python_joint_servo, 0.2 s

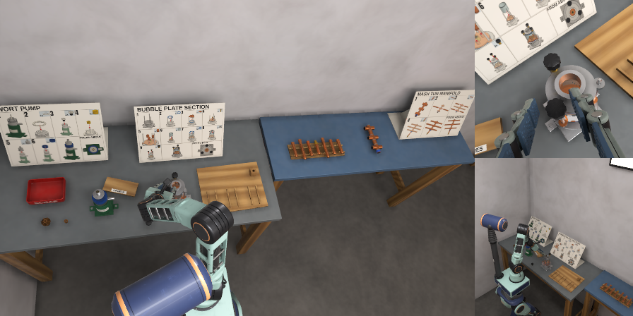R joints 12 13 47 137 99 -43 125, 459 88 192, 58 -28 -77, -41 -91 2, 45. Torso joints 354. Base. Camera -142 161 1598, 44 -25 -86, -20 -96 18
arm.servo_j([0.209, 0.232, 0.823, 2.390, 1.722, -0.759, 2.173])
arm.gripper.move(0.045)
torso.move(0.354)
base.move(0.000, 0.000, 0.000)

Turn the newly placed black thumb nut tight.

arm.servo_j([0.341, 0.175, 0.841, 2.360, 1.929, -0.579, 1.816])
